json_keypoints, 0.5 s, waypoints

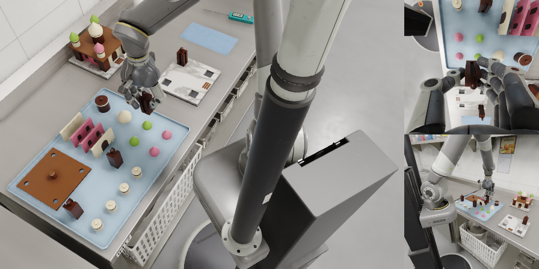R 473 164 184, 0 0 -100, 85 53 0, 27, tips 0 -25 176, 30 20 177, 0 25 179, -30 20 177. Base. Camera -227 360 1031, 49 -28 -83, -49 -87 1
{"arm": {"points": [472.7, 163.0, 303.8, 453.0, 151.2, 183.7, 492.6, 175.8, 183.8], "thumb": [0.0, -24.9, 176.0], "index": [30.3, 19.6, 176.8], "middle": [0.0, 25.0, 179.0], "ring": [-30.3, 19.5, 176.8]}, "base": [0.0, 0.0, 0.000]}

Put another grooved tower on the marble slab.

{"arm": {"points": [522.2, 54.5, 284.6, 509.1, 46.2, 164.5, 535.7, 62.7, 164.6], "thumb": [0.0, -21.9, 175.0], "index": [30.3, 20.6, 177.8], "middle": [0.0, 18.0, 177.0], "ring": [-30.3, 20.5, 177.8]}, "base": [-0.1, 0.0, 0.000]}
